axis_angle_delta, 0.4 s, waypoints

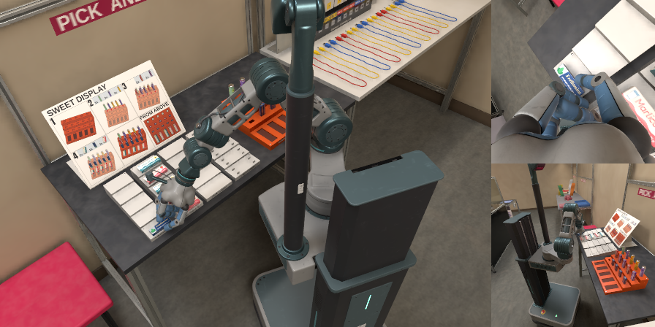R 185 488 884, -12 55 -82, 43 -72 -55, 0, tips 0 23 127, 18 0 161, 0 -18 94, -19 0 161. Base. Camera -615 425 1875, 68 -18 -71, -31 -95 -6

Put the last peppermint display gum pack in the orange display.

position: 0.1 0.0 0.6; rotation: -0.40 -0.76 -0.51 0.2; gripper: 0.0; thumb: 0.0 0.5 -0.6; index: -1.5 0.0 -0.8; middle: 0.0 -0.5 0.0; ring: 1.4 0.0 -0.6
base: 0.0 0.0 0.0
